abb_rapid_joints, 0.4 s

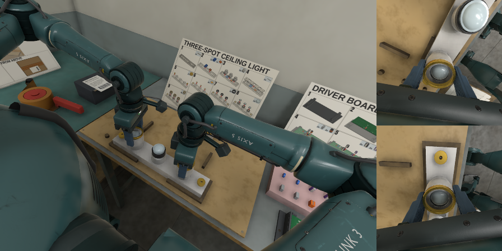R joints 91 35 -96 122 -93 85 -19, 353 -96 77, 0 0 -100, -96 -27 0, 53. L joints 100 34 -105 121 -88 77 -168, 355 94 79, 0 0 -100, -96 -27 0, 53. Torso joints 305. Base. Camera 87 -194 512, 66 28 -70, 49 -86 13
T_ROB_R: MoveAbsJ [90.9,35.3,-96.1,121.8,-92.6,85.1,-19.1], vmax, fine, tool0;
T_ROB_R: g_MoveTo 53.2;
T_ROB_L: MoveAbsJ [99.6,33.9,-105.1,121.4,-88.3,77.5,-168.1], vmax, fine, tool0;
T_ROB_L: g_MoveTo 53.1;
Set_torso [305.2];
Set_base [0.0,0.0,0.0];

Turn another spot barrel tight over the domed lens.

T_ROB_R: MoveAbsJ [90.8,35.4,-96.0,121.9,-92.7,85.0,-39.6], vmax, fine, tool0;
T_ROB_R: g_MoveTo 68.2;
T_ROB_L: MoveAbsJ [99.3,33.9,-104.8,121.4,-88.5,77.8,-147.2], vmax, fine, tool0;
T_ROB_L: g_MoveTo 68.1;
Set_base [-0.2,0.0,0.0];
